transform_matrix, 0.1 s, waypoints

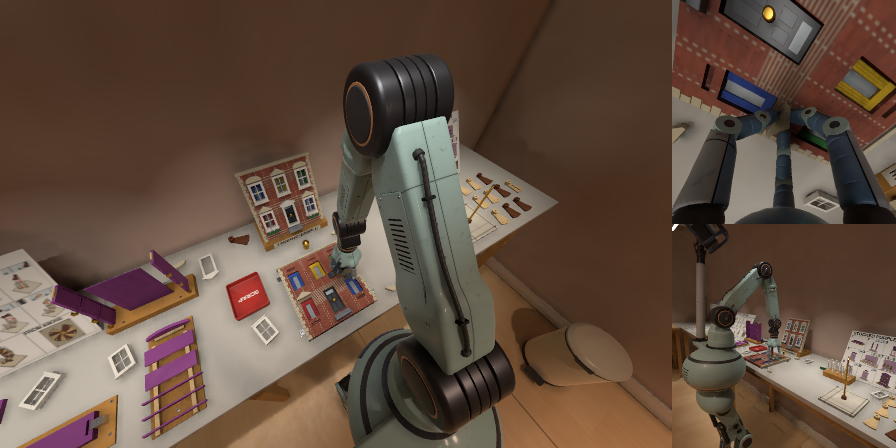R 338 -34 38, -3 2 -100, 100 2 -3, 16, tips 0 -16 147, 13 8 147, -15 8 146. Base. Camera 35 173 745, 55 -31 -78, -49 -87 0
matrix: -0.021 0.999 -0.032 0.338 1.000 0.022 0.020 -0.034 0.020 -0.031 -0.999 0.038; gripper: 0.016; thumb: 0.000 -0.016 0.147; index: 0.013 0.008 0.147; middle: -0.015 0.008 0.146
base: 0.000 0.000 0.000

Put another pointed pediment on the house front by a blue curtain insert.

matrix: -0.017 0.999 -0.029 0.338 1.000 0.018 0.018 -0.034 0.018 -0.029 -0.999 0.040; gripper: 0.001; thumb: 0.000 -0.009 0.144; index: 0.009 0.002 0.144; middle: -0.013 0.004 0.144
